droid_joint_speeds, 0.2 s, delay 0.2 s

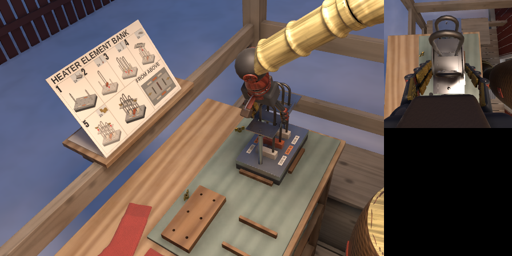R joints 13 -5 40 95 -32 54 109, 487 -229 223, -8 -42 -90, -98 21 -1, 89. Torso joints 252. Camera 321 606 936, 35 -67 -66, -92 -37 -12

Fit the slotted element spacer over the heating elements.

[0.00, 0.02, 0.02, 0.00, -0.02, -0.04, 0.03, 0.39, 0.000]
